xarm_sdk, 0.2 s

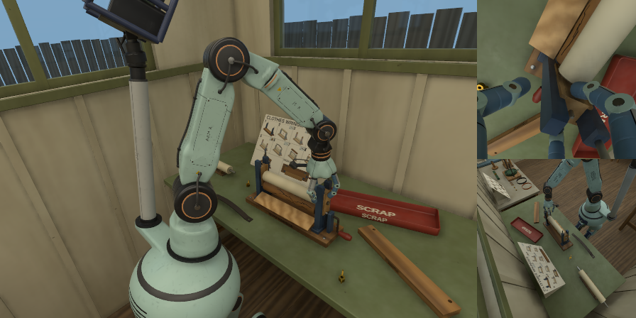R 358 -170 190, 11 -1 -99, 99 0 11, 47, tips 0 -41 147, 23 13 149, -24 14 150. Base. Camera -347 -580 740, 57 68 -45, 74 -67 -8
arm.set_servo_cartesian([358.2, -170.3, 190.0, 173.9, 0.3, 89.7])
arm.set_gripper_position(284)
arm.move_thumb(0.0, -40.5, 146.5)
arm.move_index(23.2, 13.2, 149.4)
arm.move_middle(-24.2, 14.1, 149.6)
base.move(0.0, 0.0, 0.0)

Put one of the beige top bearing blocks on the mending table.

arm.set_servo_cartesian([358.1, -170.4, 190.0, 173.9, 0.3, 89.7])
arm.set_gripper_position(182)
arm.move_thumb(0.0, -40.2, 146.5)
arm.move_index(17.2, 10.2, 148.4)
arm.move_middle(-18.2, 10.1, 148.6)
base.move(-0.1, 0.0, 0.0)
